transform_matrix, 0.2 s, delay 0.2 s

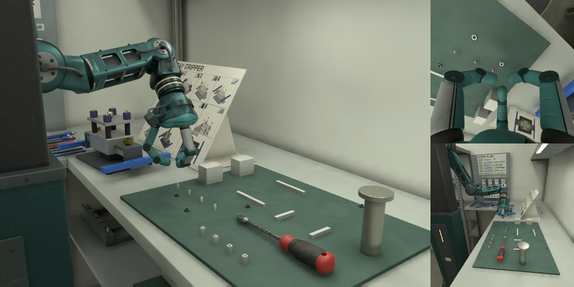R 82 -400 78, -1 0 -100, 100 7 -1, 20, tips 0 -19 137, 16 9 137, -16 9 136. Base. Camera -711 -10 361, 82 -51 -26, -53 -85 0
matrix: -0.070 0.998 -0.006 0.082 0.998 0.070 0.003 -0.400 0.004 -0.006 -1.000 0.078; gripper: 0.020; thumb: 0.000 -0.019 0.137; index: 0.016 0.009 0.137; middle: -0.016 0.009 0.136
base: 0.000 0.000 0.000

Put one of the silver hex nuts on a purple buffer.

matrix: -0.067 0.998 -0.005 0.082 0.998 0.067 -0.002 -0.400 -0.002 -0.006 -1.000 0.062; middle: -0.016 0.009 0.137
